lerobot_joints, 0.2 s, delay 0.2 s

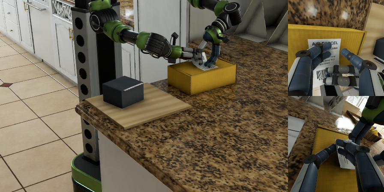R joints 7 12 78 58 -104 -21, 593 -70 1038, 51 82 -27, 81 -34 48, 0, tips 0 -5 145, 12 7 146, -12 10 146. L joints -16 45 39 62 -85 83, 654 -100 1034, -7 -37 -93, -26 -89 38, 22, tips 0 20 145, 12 -19 147, -12 -19 147. Torso joints 787. Base. Camera 1658 -1564 1651, -62 67 -40, 74 67 -2
{"right_j1.pos": 6.9, "right_j2.pos": 11.9, "right_j3.pos": 78.5, "right_j4.pos": 57.8, "right_j5.pos": -103.5, "right_j6.pos": -21.3, "right_grip.pos": 0, "right_thumb_x.pos": 0.0, "right_thumb_y.pos": -4.9, "right_thumb_z.pos": 145.0, "right_index_x.pos": 11.5, "right_index_y.pos": 7.4, "right_index_z.pos": 146.3, "right_middle_x.pos": -11.5, "right_middle_y.pos": 9.6, "right_middle_z.pos": 146.4, "left_j1.pos": -16.0, "left_j2.pos": 45.0, "left_j3.pos": 38.6, "left_j4.pos": 62.4, "left_j5.pos": -85.3, "left_j6.pos": 82.6, "left_grip.pos": 17, "left_thumb_x.pos": 0.0, "left_thumb_y.pos": 19.8, "left_thumb_z.pos": 145.0, "left_index_x.pos": 11.5, "left_index_y.pos": -18.6, "left_index_z.pos": 146.7, "left_middle_x.pos": -11.5, "left_middle_y.pos": -19.0, "left_middle_z.pos": 146.8, "t1.pos": 787.4, "forward.pos": 0.0, "left.pos": 0.0, "turn_left.pos": 0.0}

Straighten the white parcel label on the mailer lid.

{"right_j1.pos": 7.0, "right_j2.pos": 12.9, "right_j3.pos": 76.7, "right_j4.pos": 57.6, "right_j5.pos": -103.3, "right_j6.pos": -22.0, "right_grip.pos": 0, "right_thumb_x.pos": 0.0, "right_thumb_y.pos": -7.3, "right_thumb_z.pos": 145.3, "right_index_x.pos": 11.5, "right_index_y.pos": 9.5, "right_index_z.pos": 146.3, "right_middle_x.pos": -11.5, "right_middle_y.pos": 11.9, "right_middle_z.pos": 146.7, "left_j1.pos": -15.9, "left_j2.pos": 48.2, "left_j3.pos": 30.7, "left_j4.pos": 62.8, "left_j5.pos": -83.3, "left_j6.pos": 78.3, "left_grip.pos": 18, "left_thumb_x.pos": 0.0, "left_thumb_y.pos": 19.6, "left_thumb_z.pos": 145.0, "left_index_x.pos": 11.5, "left_index_y.pos": -18.2, "left_index_z.pos": 146.2, "left_middle_x.pos": -11.5, "left_middle_y.pos": -19.7, "left_middle_z.pos": 146.8, "t1.pos": 787.3, "forward.pos": 0.1, "left.pos": 0.2, "turn_left.pos": 0.0}
